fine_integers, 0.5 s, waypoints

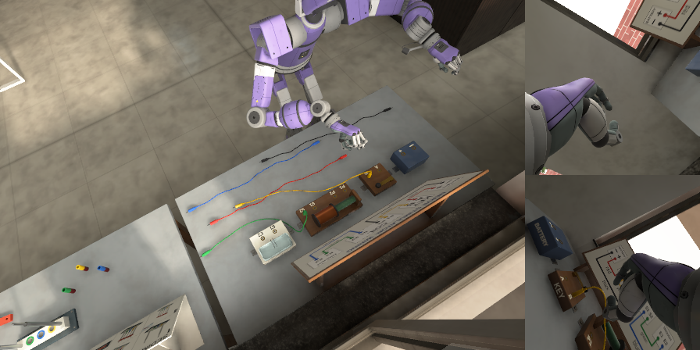R 614 -112 144, 70 -15 -69, 65 52 55, 14, tips 17 27 106, 17 67 107, 7 43 74, -10 40 66. L 553 370 245, 50 40 -77, -87 16 -47, 14, tips 17 -27 107, 18 -67 108, 6 -44 74, -10 -40 66. Base. Camera 1036 -616 1158, -45 12 -88, 46 88 -12
61368,-11232,14357,12164,20252,3303,1362,1697,2670,10648,1722,6729,10745,660,4335,7372,-989,3985,6576,55271,36955,24491,-16845,17826,-722,1353,1730,-2662,10654,1772,-6666,10778,603,-4364,7414,-960,-4036,6616,0,0,0

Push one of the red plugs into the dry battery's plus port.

58007,-15129,13414,16622,22130,5785,1346,1694,2678,10647,1687,6724,10735,660,4338,7385,-988,3996,6501,55281,36963,24476,-16849,17822,-710,1351,1732,-2649,10658,1769,-6678,10783,596,-4381,7368,-955,-4031,6549,6,-5,-1
